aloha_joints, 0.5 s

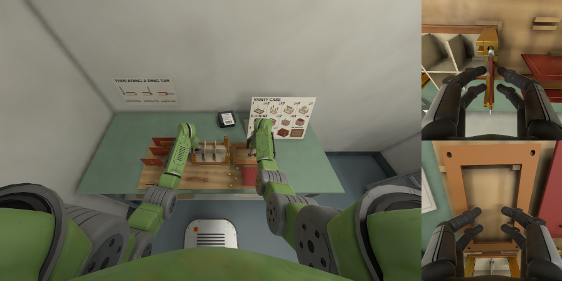R joints 8 22 10 59 144 112 -45, 566 -268 65, -1 0 -100, -100 0 1, 34, tips 19 -25 146, 18 25 147, -18 25 146, -18 -25 146. L joints -11 -5 45 58 147 100 70, 565 111 112, 25 -1 -97, 1 100 -1, 19, tips 19 17 147, 18 -17 146, -18 -17 146, -18 17 146. Torso joints 839. Base. Head 0 56. Camera 105 -1 873, 56 0 -83, 0 -100 0
[-0.197, -0.090, 0.779, 1.019, 2.562, 1.748, 1.217, 0.15, 0.019, 0.017, 0.147, 0.018, -0.017, 0.146, -0.018, -0.017, 0.146, -0.018, 0.017, 0.146, 0.145, 0.390, 0.170, 1.035, 2.507, 1.954, -0.786, 0.27, 0.019, -0.025, 0.146, 0.018, 0.025, 0.147, -0.018, 0.025, 0.146, -0.018, -0.025, 0.146, 0.839, 0.000, 0.000, 0.000, 0.001, 0.978]

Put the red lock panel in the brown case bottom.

[-0.127, -0.162, 0.943, 1.023, 2.565, 1.872, 0.956, 0.15, 0.019, 0.017, 0.147, 0.018, -0.017, 0.146, -0.018, -0.017, 0.146, -0.018, 0.018, 0.146, 0.144, 0.402, 0.144, 1.054, 2.504, 1.960, -0.788, 0.27, 0.019, -0.025, 0.146, 0.018, 0.026, 0.146, -0.018, 0.025, 0.146, -0.018, -0.025, 0.146, 0.839, 0.000, 0.000, 0.000, 0.003, 0.978]
